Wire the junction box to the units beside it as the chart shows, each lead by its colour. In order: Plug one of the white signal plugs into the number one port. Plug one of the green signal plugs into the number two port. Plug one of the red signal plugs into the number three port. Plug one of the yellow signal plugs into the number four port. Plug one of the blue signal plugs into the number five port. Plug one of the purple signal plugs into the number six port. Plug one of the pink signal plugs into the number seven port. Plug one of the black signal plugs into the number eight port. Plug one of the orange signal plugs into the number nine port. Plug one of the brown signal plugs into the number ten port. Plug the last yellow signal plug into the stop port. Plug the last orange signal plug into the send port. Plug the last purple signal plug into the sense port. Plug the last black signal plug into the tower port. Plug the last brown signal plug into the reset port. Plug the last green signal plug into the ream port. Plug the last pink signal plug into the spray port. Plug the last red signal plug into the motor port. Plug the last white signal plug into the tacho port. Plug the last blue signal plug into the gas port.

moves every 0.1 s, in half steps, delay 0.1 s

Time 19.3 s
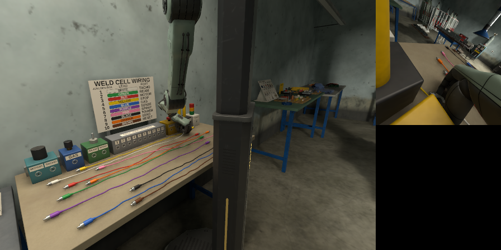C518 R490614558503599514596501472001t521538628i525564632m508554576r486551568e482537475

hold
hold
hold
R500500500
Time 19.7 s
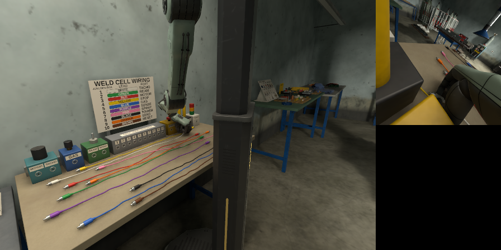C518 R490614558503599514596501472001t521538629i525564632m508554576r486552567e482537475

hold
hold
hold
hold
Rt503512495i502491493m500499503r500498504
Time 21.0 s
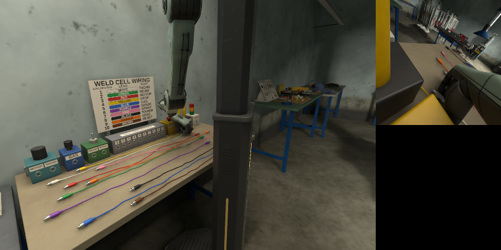C518 R490614558503599514596501472009t522536629i523577630m508553589r486548580e482537475

Rt500499500
hold
R499502497
R499506490
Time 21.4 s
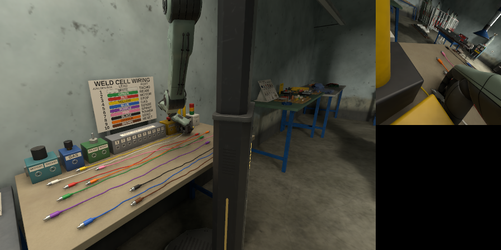C518 R490614558503599514596501472009t523536629i524577630m508553589r486548580e482537475

R497510485498500499500t499500500
R496510484
R497508485
Rt497499501
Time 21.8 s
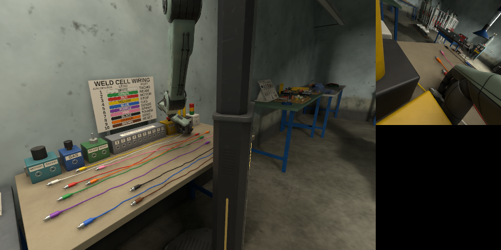C518 R489614556504599514596501472008t524537628i524577630m508553589r486548580e482538474

R499508493t496498501
Rt496498502
Rt496498502
hold
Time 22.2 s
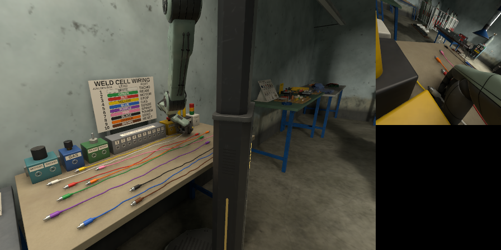C518 R489614556503599514596501472008t524537628i524577630m508553589r486548580e482538473

Rt498502501i500496500
Rt498503501
Rt499503501i501496501
Rt499498501i501496501
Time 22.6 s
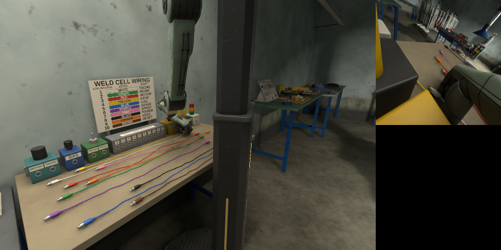C518 R489614556503599514596501472005t524539628i524573631m508553589r486548580e482538473

R501508494i500495500
Ri500497500
Rt499504499i501495497m500500499r500500499
Rt499511496i502490494m500500496r500500496
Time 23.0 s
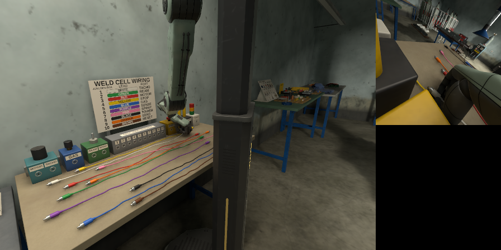C518 R489614556503599514596501472004t524538628i524569631m508553589r486548580e482538473

Rt500517493i503485491
Rm500500496r500500496
Rt501516494m500500496r500500497
Ri503486493m500500496r500500497
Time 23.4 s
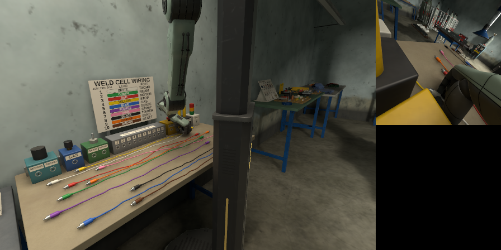C518 R489615556503599514596501472001t524540627i525567629m508553584r486549575e482538473

Ri503486492m500500496r500501497
Rt501516493m500500496r500501497
hold
R499498493501500498500t501517493i503485492m500500497r500501497
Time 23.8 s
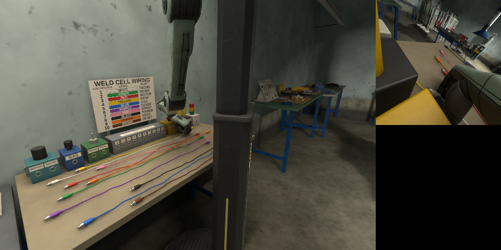C518 R489615556503599514596501472000t524540627i525567630m508553579r486550571e482538473

R493478484508500498500
R480458470515498495500m500501498r500501497
R461448450516496493500
R443452431513492494500
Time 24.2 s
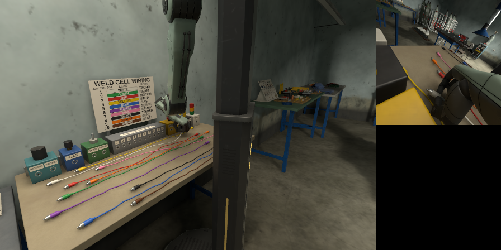C518 R486608551506598521596500473000t522541628i525567631m508553576r486551568e482541466

R431462419510482494500
R422472414506474494500
R420480413505470496500
R420486411505466499500
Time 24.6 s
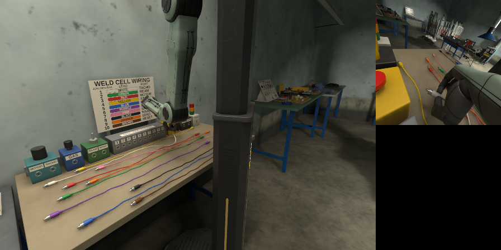C518 R470600533506596529599497488000t522541628i525567631m508554576r486551568e484547448

R419490408507464499500
R421494409506464501500
R423498408504462505500
R424500406504460509500
